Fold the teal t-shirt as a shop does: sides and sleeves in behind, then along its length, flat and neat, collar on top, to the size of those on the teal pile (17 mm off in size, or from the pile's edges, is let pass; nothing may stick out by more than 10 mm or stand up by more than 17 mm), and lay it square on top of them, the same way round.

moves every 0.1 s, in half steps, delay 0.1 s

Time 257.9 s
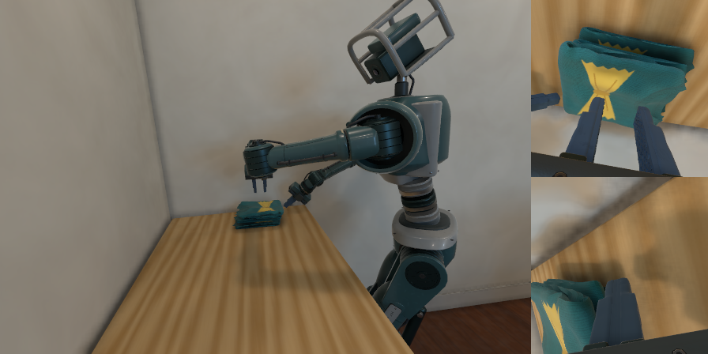C514 R516620586431566529570571503000e622559590 L491584536499590543400500498030e495533438

R486508499
R486508499
hold
R497500499
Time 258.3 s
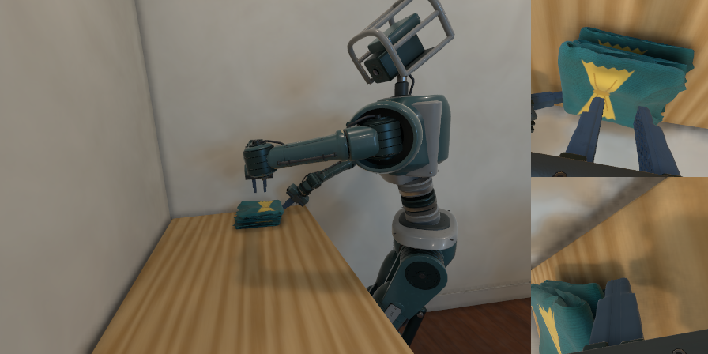C514 R514622586431566529570572503000e620560589 L491584536499590543400500498030e495533438

hold
hold
hold
R498498501503500501500
R497498499
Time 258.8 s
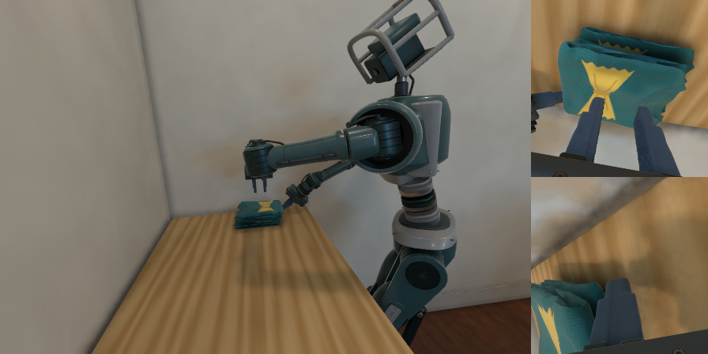C514 R513622586431566529570572503000e620561589 L491584536499590543400500498030e495533438

R497498499
R496498500
R496498500
R495498498
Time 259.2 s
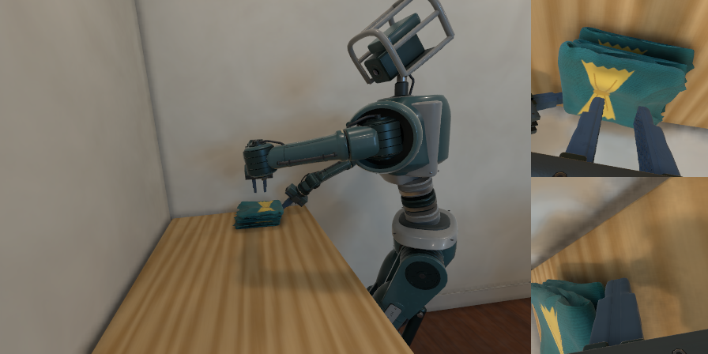C514 R512622586431566529569572504000e619561589 L491584536499590543400500498030e495533438

R495498498
R495498498
R495500498
R495500498
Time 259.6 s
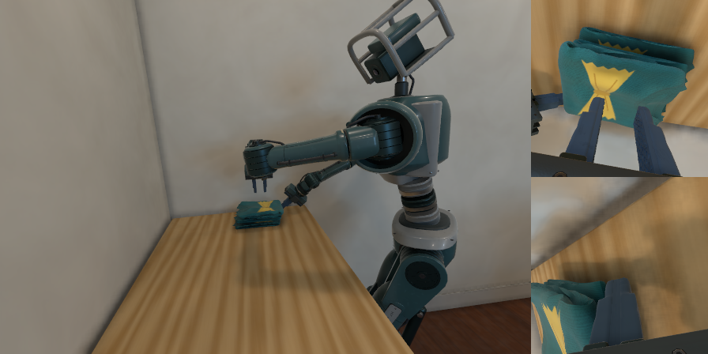C514 R511621585431566530570572504000e618561589 L491584536499590543400500498030e495533438

R494500497
R494500497
R495500498
R496500500
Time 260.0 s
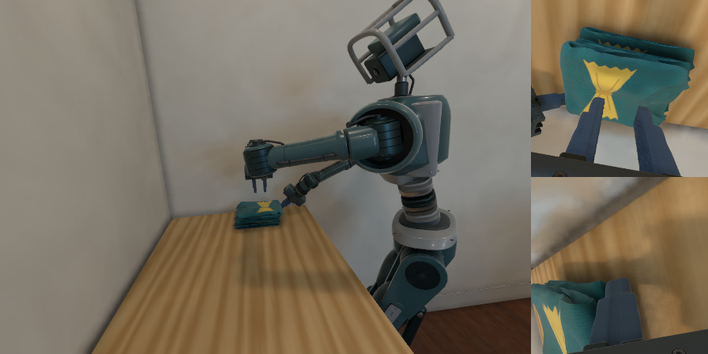C514 R510621585431566529570572504000e617561588 L491584536499590543400500498030e495533438

R495500498
hold
R496500497
R496500497
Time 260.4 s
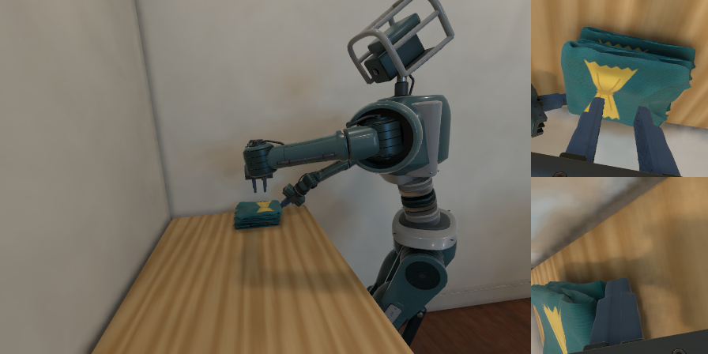C514 R509621585431566529570572504000e616561588 L491584536499590543400500498030e495533438

R495500498
hold
hold
hold
R509498500498500501500
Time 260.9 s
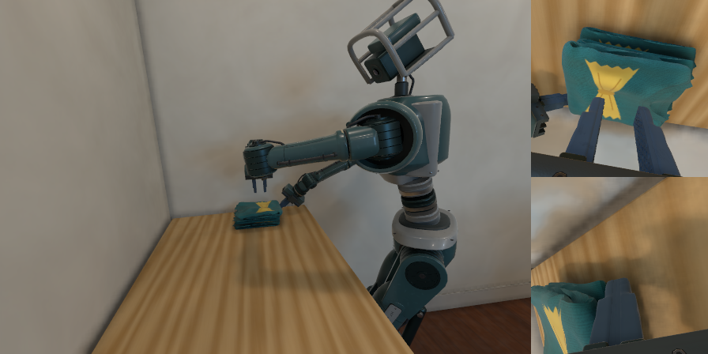C514 R508621585431566530570572504000e615561588 L491584536499590543400500498030e495533438

R519494501 L500500500499500498503
R524490503 L501498497
R524488503 L503496496498500501505
R522486502 L502494495498500501500
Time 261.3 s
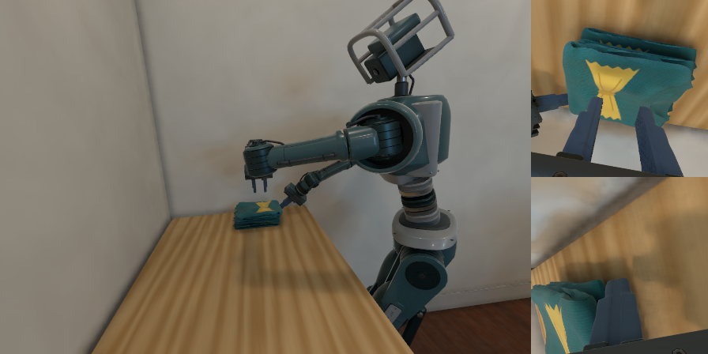C514 R512620585430566529569572503000e619560589 L491584536500591542400500498033e495533438

R520482503500498500510 L501494493498500501505
R517478502500498496508 L500492491497500499500
R516472500499498494516 L501492490497500499506
R515466498500498491500 L501490490497500499500
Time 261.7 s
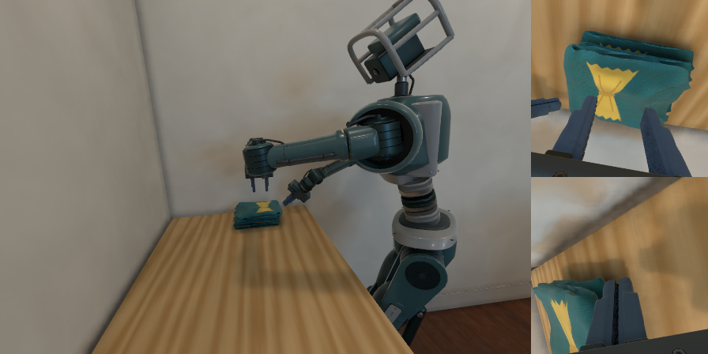C514 R516616585431566528570571504006e623557591 L491583534499591541400500498042e495532437

R512462498500498488521 L501490490497500499506
R510462497499498487500 L501490490497500499500
R506462494499498487514 L503490489496500500508
R502460495499498487500 L503488489
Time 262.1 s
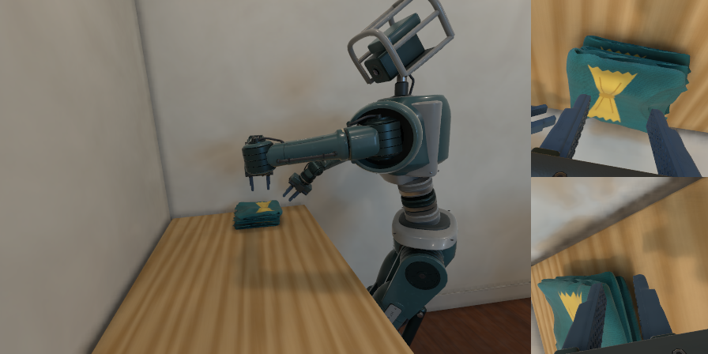C514 R519608584436572527575566505027e623552594 L491580532500592539400500498054e495531436

R497460495499498487516 L503488489496500500507
R492460493501498486500 L502488487496500500500
R489460492501498486519e465470503 L502488487496500500508
R486458492500498484500e463470502 L502490487
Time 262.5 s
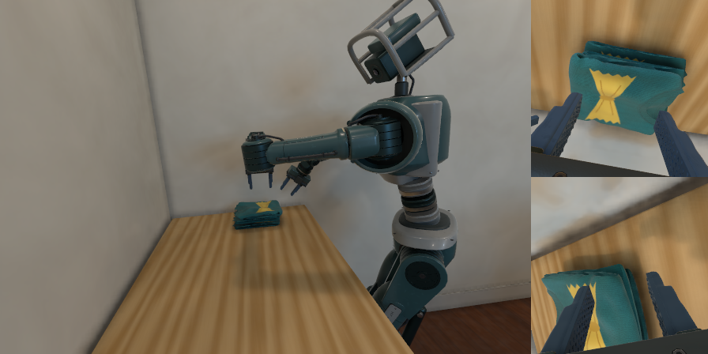C514 R518599583443578526581558506052e619547595 L492578530499593536400500498070e494529435

R484458493500498484518 L502490487497500499507e498486497
R484462491500498484500 L502488487496500500500
R482462492500496484516 L503486489496500500506
R482464492500496484500 L503490489495500498500
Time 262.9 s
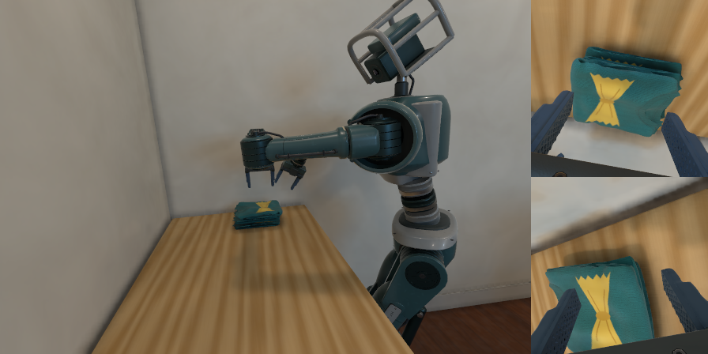C514 R515590581452584525588548507078e611541595 L492575527499594534400500498085e494526434

R482464492500498484515 L502490487497500499506
R482466492499498487500 L502490487497500499500
R482468492500498488512 L503490489496500500505
R480472493500498488500 L502490492
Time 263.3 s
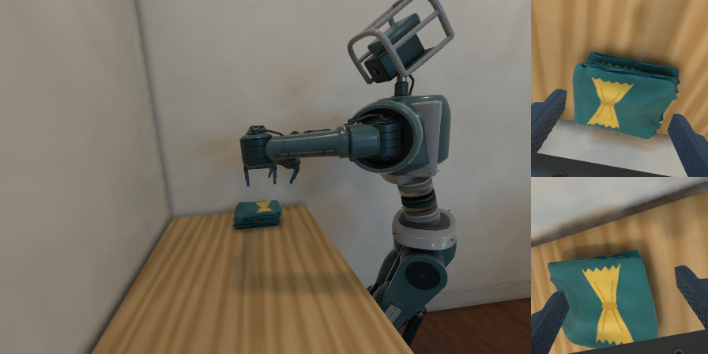C514 R511583579462589524592537509101e602537593 L493573524500595531400500498097e494525432

R478474494500498488500 L502492492497500499504
R478476494500500488500 L500494491497500499500
R480476493501500490500 L501494493497500499503
R480478493500498491500 L502494495
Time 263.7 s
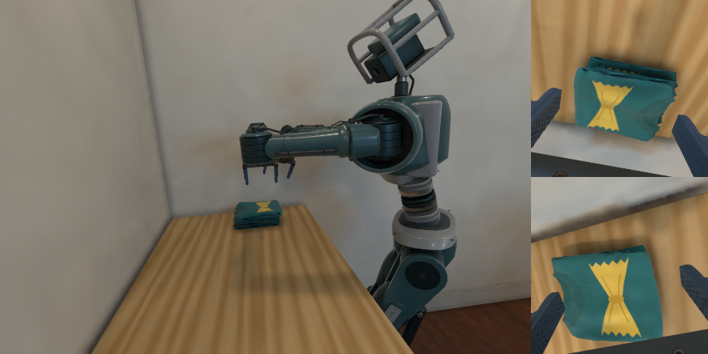C514 R507577577469592523595529510110e594533590 L493571522500596529400500498106e494523432

R481482495500498491500
R483484494501498493500 L501496497
R485486494500498496500
R492492498500500496500
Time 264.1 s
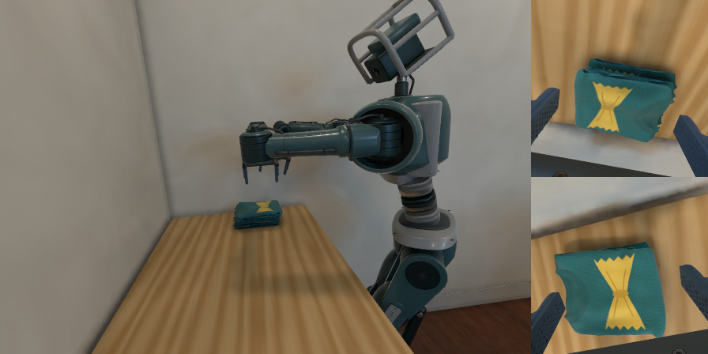C514 R503573576475594523597523512110e587530587 L493570521500596528400501498109e494523431

hold
hold
R500500500
L501502502498500501497
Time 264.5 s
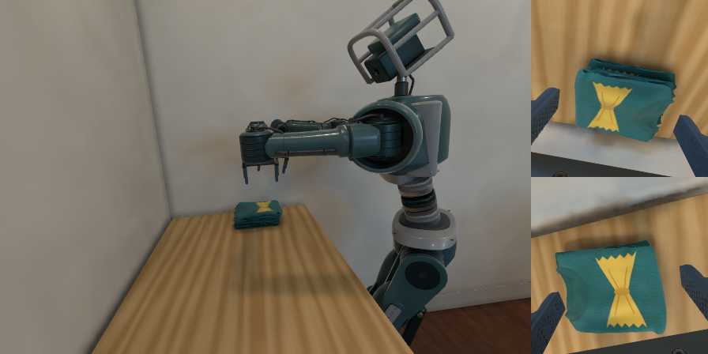C514 R502572575477595523597521512110e585529585 L493570521500596528400501498109e494523431

L499506507500500500500
L496508514503500501493
L494512517505500502500
L496514521507500501494
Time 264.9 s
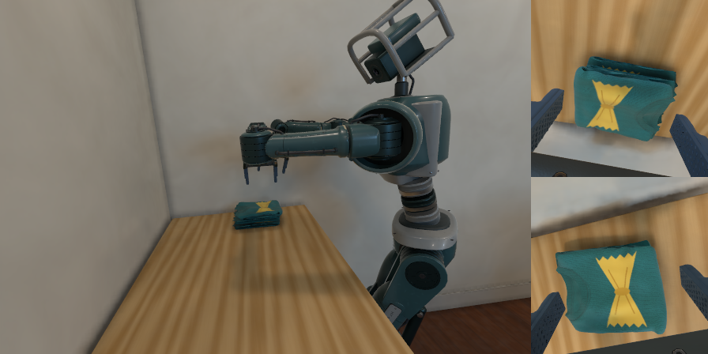C514 R501572575477595523597521512110e585529585 L493571523500596529400500498102e494523432

L495516523506500499500
L493518524506500499495
L494518526507500501500
L492520527508498502493
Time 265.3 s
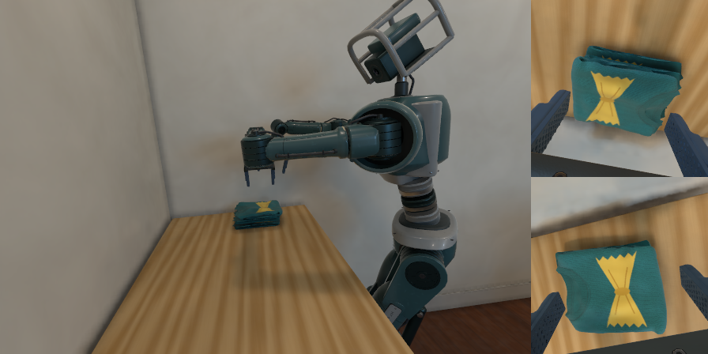C514 R501572575477595523597521512110e585529585 L492575528500594533400501498091e494526435

L493520529507498501500
L494522531507500501494
L492522532507500501500
L492524532507500501493
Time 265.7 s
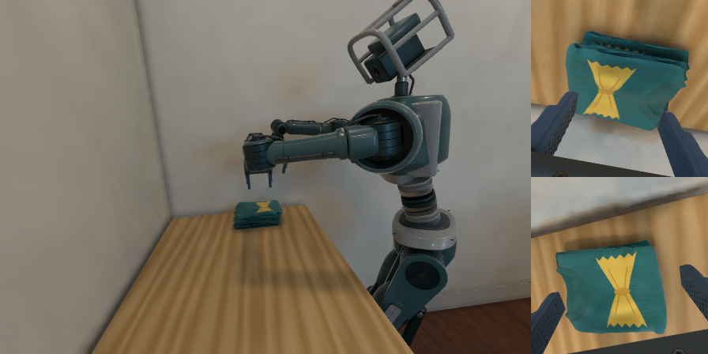C514 R502572575477595523597521512110e585529585 L490580535499592539400500498078e495530438

L492524532510500501500
L493524533510498501494
L492524534507498501500
L492526534507500501493
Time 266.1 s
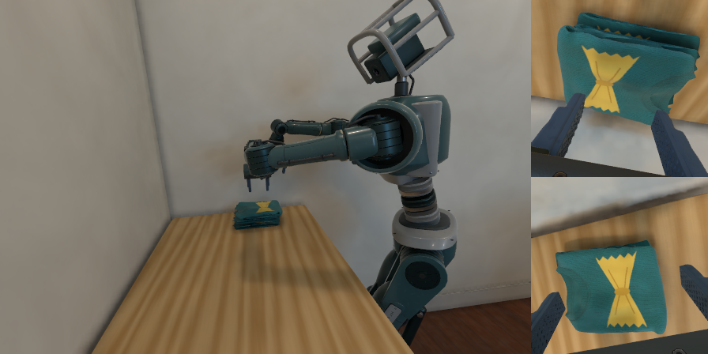C514 R501572575477595523597521512110e585529585 L489585542498590544400500497064e497534442

L492526534509500500500
L493526536509500500493e511512524
L493526536508498502500
L494524535508498502494
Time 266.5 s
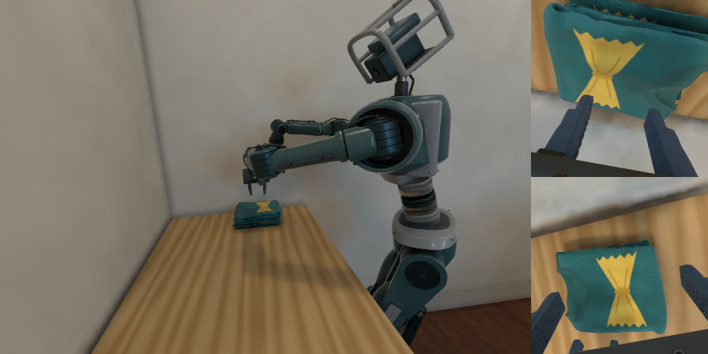C514 R501572575477595523597521512110e585529585 L487590550499587550400500497050e499537448

L493526533507500501500
L491526533507500501495
L493524533507500501500
L496526530507498501496
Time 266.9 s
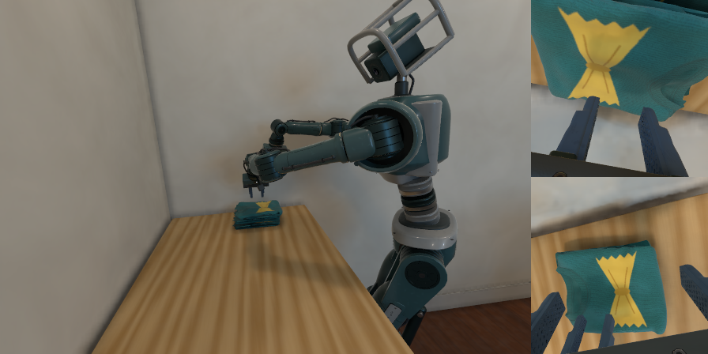C514 R501572575477595523597521512110e585529585 L485596558498584554400500496039e502541454

L495526528507498501500
L494526526504500500497
L496526525504500500500
L496526523
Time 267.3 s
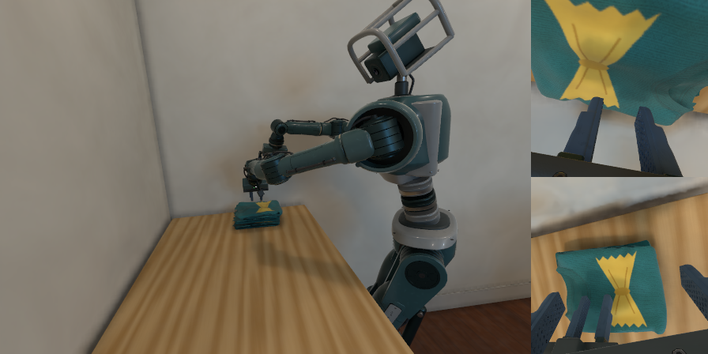C514 R501572575477595523597521512110e585529585 L484601564497582558400500496032e506545460

L498528517503500501500
L498526517
L500528512
L501526506
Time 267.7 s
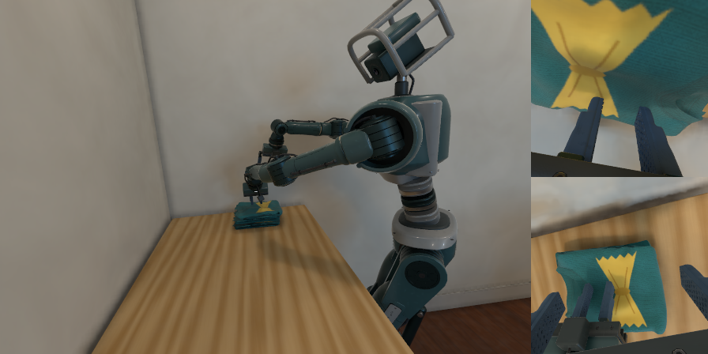C514 R501572575477595523597521512110e585529585 L484607568497580559400500496032e511548466

L499522503
L498520501
L500512500500500500497
L500504500500500500509
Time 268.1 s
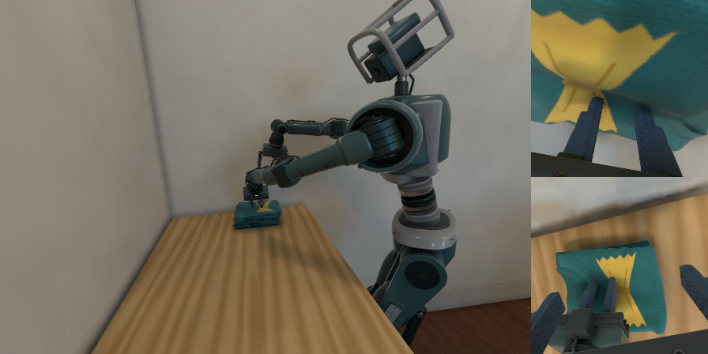C514 R502572575477595523597521512110e585529585 L483612568497580559400500495032e514550469

hold
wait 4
L500502500
L500506500502498499500
L501510502
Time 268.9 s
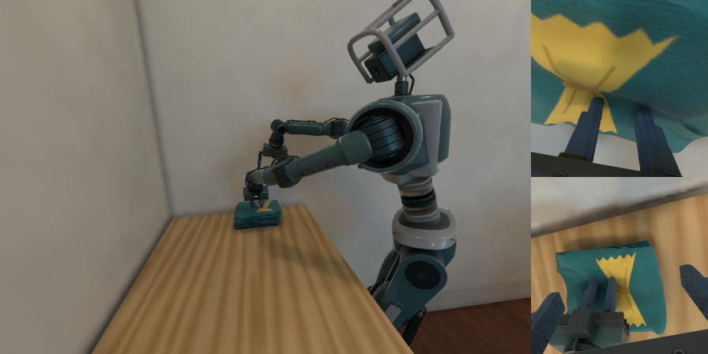C514 R502572575477595523597521512110e585529585 L483612568497580560400500495031e515550469

L499510503
L500508500
hold
hold
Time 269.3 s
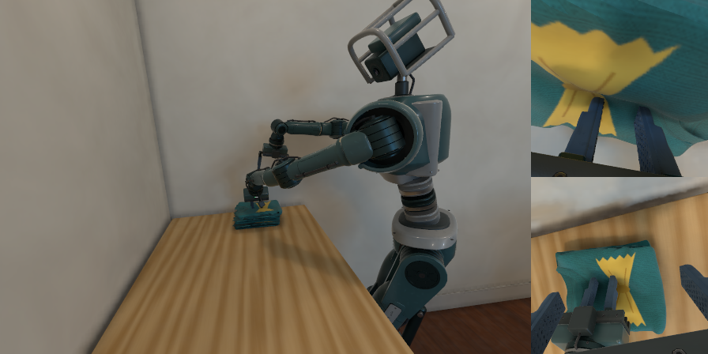C514 R502571575477595523597521512110e585529585 L483613569497580560400500495030e515551469

hold
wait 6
L497506499
hold
L496506500
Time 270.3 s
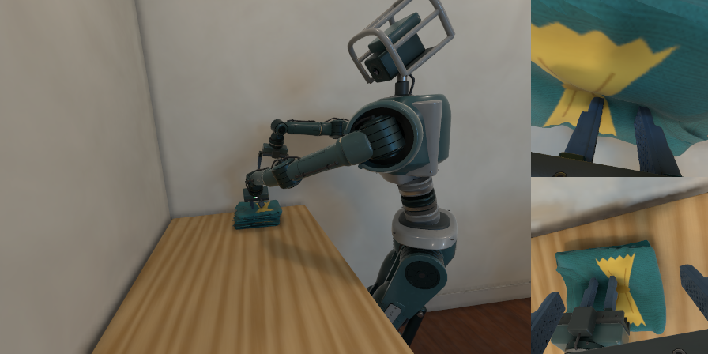C514 R502572575477595523597521512110e585529585 L483613569497580560400500495031e515551469

L493506499
L492506498
L490506499498500501500
L490506499
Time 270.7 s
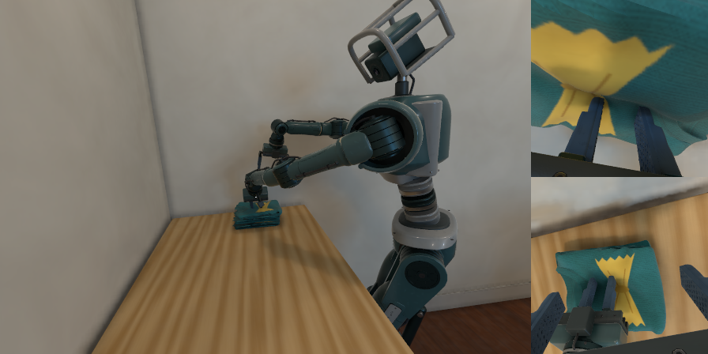C514 R502572575477595523597521512110e585529585 L483613569497580560400500495031e516551470

L490506499
hold
L492506498
hold
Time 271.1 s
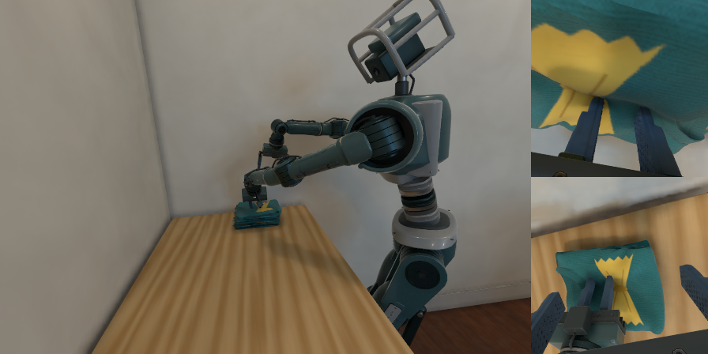C514 R502572575477595523597521512110e585529585 L482613569497580560400500495031e517551471

hold
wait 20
L494500497
L495496496
L497490495
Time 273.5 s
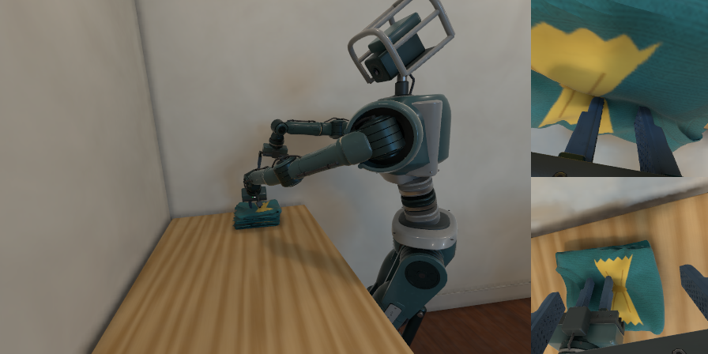C514 R502572575477595523597521512110e585529585 L481612569497580560400500495031e517550471

L500486496
L500482496
L500482496
L502482495
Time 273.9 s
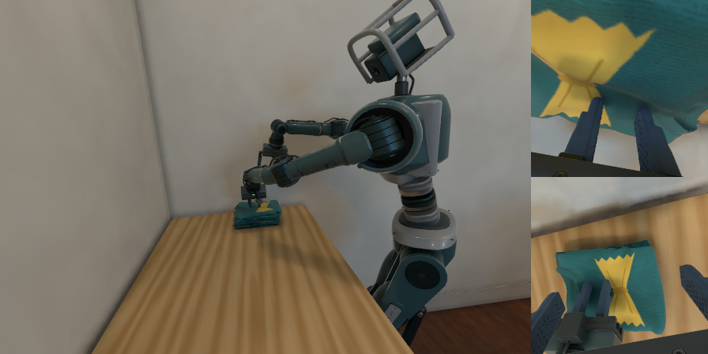C514 R501572575477595523597521512110e585529585 L481609568497580560400500495031e514550468

L502482492
L502480492
L501482490
L503484489
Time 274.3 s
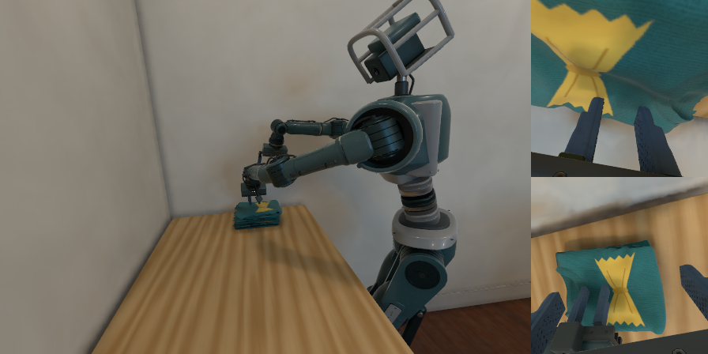C514 R501572575477595523597521512110e585529586 L481605566497580560400500495031e510548465

L503486489
L502488492
L501492493501500502500
hold
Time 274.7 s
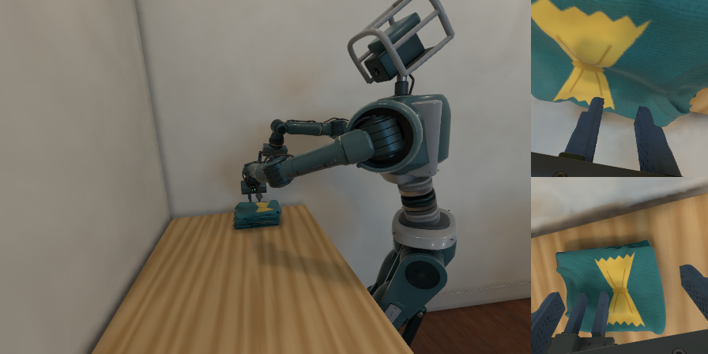C514 R501572575477595523597521512110e585529586 L482603564497580560400500495031e508547461

L501500497
hold
L500500500
hold
L502498499
L502494495499500498505
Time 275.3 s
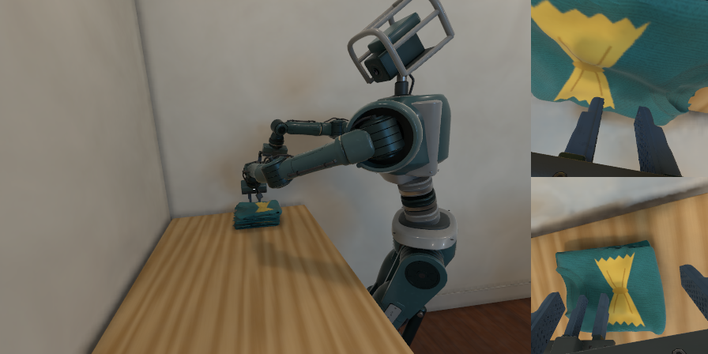C514 R501572575477595523597521512110e585529586 L482602563496580560400499495031e507547459

L502490487497500499500
L505486484496500500509
L504484479494500501500
L506480474493500499507
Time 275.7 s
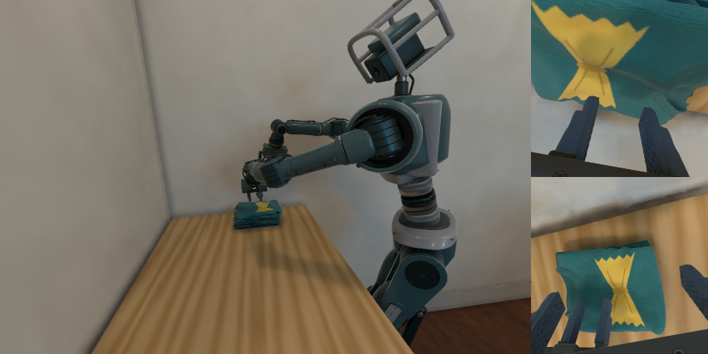C514 R501572575477595523597521512110e585529585 L483600561497581558400500495042e505546457

L508476468493500499500
L509474467492502498508e481476474
L510472465490502499500
L511470462490500499509
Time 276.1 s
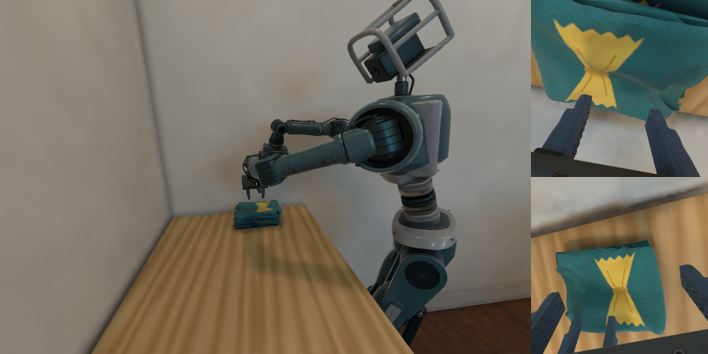C514 R501572575477595523597521512110e585529586 L485596554497584554400500495057e501543452

L512468459490500499500
L511466457488502500510
L511466457488502500500
L512466457488502500510
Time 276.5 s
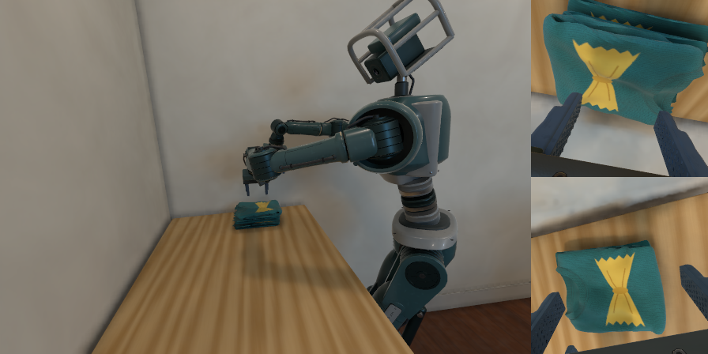C514 R501572575477595523597521512110e585529585 L487589546498588547400500496074e498537445

L512466457488500500500
L512466457490500499509
L512468459490502499500
L511470462489502497507
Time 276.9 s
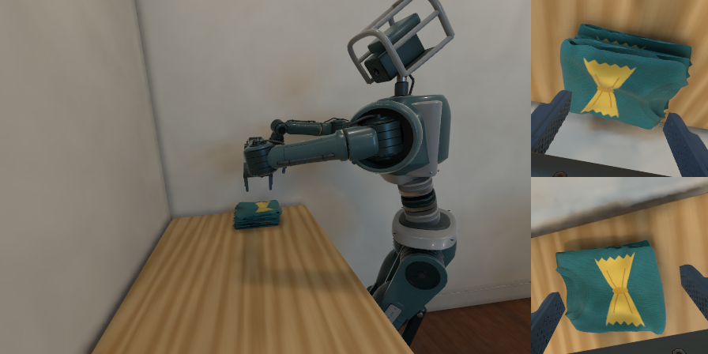C514 R501572575477595523597521512110e585529585 L490581536498592540400500496092e496532439

L510470465490500499500
L508474466490500499505
L509476467490502499500
L507478471493502499504e497478486
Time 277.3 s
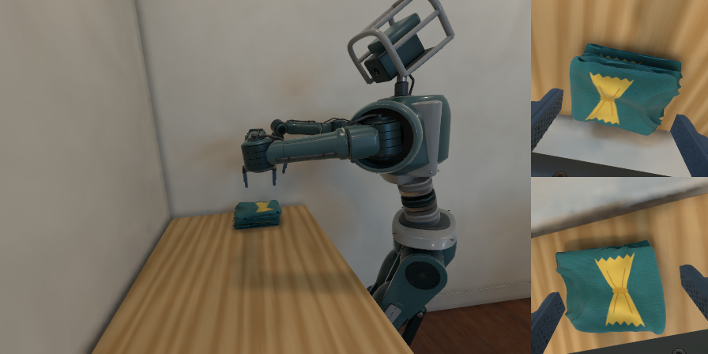C514 R502572575477595523597521512110e585529585 L492575528499594533400500497104e494528435

L505482477496500500500
L506486483496500500500
L505490488
L502494492497500499500
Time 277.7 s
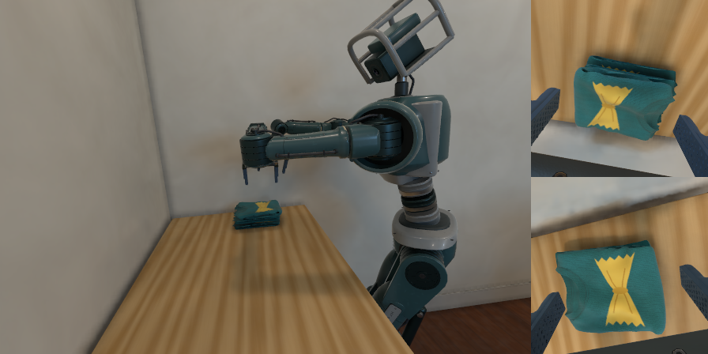C514 R502572575477595523597521512110e585529585 L493571522499596529400500498108e494525432

hold
hold
L500500500
hold
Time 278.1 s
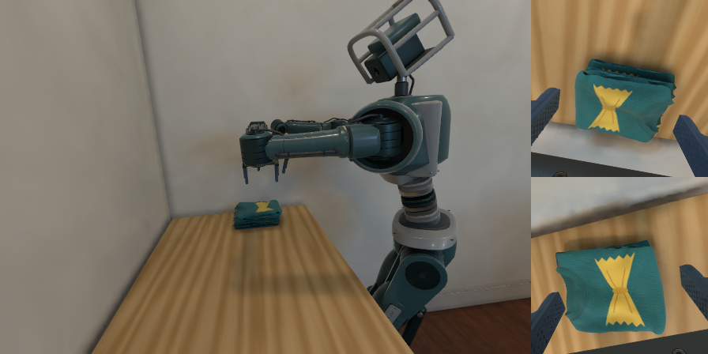C514 R501572575477595523597521512110e585529585 L493570521500596528400500498108e494524431

hold
hold
hold
hold
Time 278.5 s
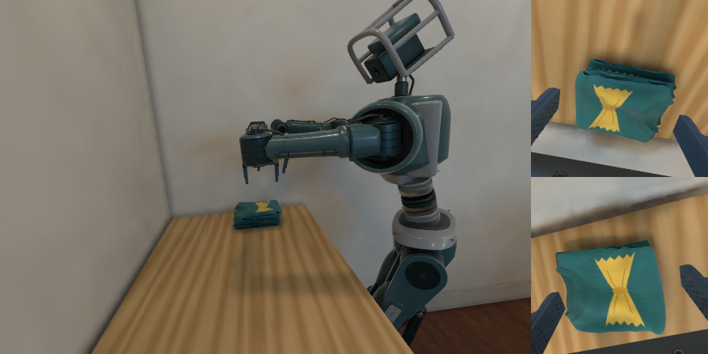C514 R501572575477595523597521512110e585529585 L494570521500596528400500498108e494524431

hold
hold
hold
hold
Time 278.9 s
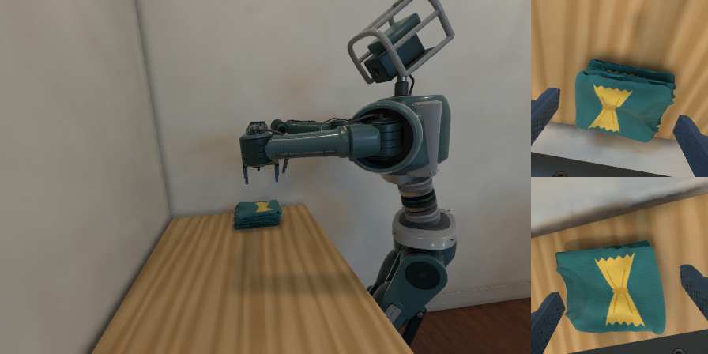C514 R501572575477595523597521512110e585529585 L494570521500596528400500498108e494524431

done
